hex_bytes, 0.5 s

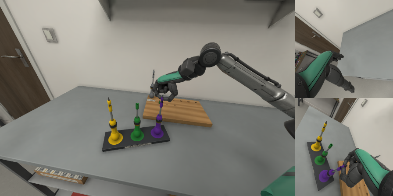R 72 216 351, -5 100 3, -78 -5 62, 2, tips 17 34 106, 18 57 108, 6 45 63, -10 43 56, -22 41 51. L -461 148 206, 0 100 0, 35 0 -94, 96, tips 15 12 123, 21 -106 124, 4 -106 125, -13 -107 122, -28 -104 102. Base. Head -20 23. Camera 435, 3 51 86, 100 -5 0

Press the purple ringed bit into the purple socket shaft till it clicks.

80680F7BB800800800FFF80C8087FC807808816800800800800800800800800800800800800800800800000800800800800800800800800800800800800800800800800800800800800
